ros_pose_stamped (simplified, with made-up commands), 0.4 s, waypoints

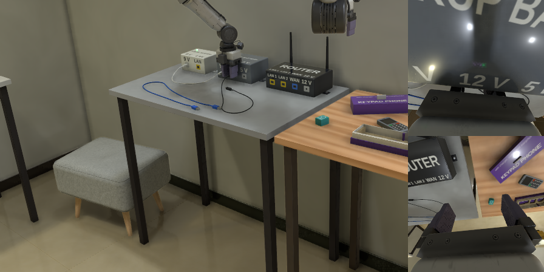R 275 -116 268, 0 0 -100, 0 -100 0, 94. L 259 379 39, 0 0 -100, -1 -100 0, 33. Base. Camera -1382 -1096 741, 64 65 -40, 68 -73 -8
right_pose: {position: {x: 0.2747, y: -0.1156, z: 0.2679}, orientation: {x: 1.000, y: 0.000, z: 0.000, w: 0.000}}
right_gripper: {position: 0.0940}
left_pose: {position: {x: 0.2590, y: 0.3787, z: 0.0388}, orientation: {x: -1.000, y: 0.006, z: 0.001, w: 0.000}}
left_gripper: {position: 0.0325}
base: {forward: 0.0000, left: 0.0000, turn_left: 0.000}

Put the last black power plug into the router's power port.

right_pose: {position: {x: 0.2746, y: -0.1155, z: 0.2679}, orientation: {x: 1.000, y: 0.000, z: 0.000, w: 0.000}}
left_pose: {position: {x: 0.2430, y: 0.3759, z: 0.0603}, orientation: {x: -0.997, y: -0.077, z: 0.000, w: 0.000}}
base: {forward: 0.0000, left: 0.0000, turn_left: -0.001}
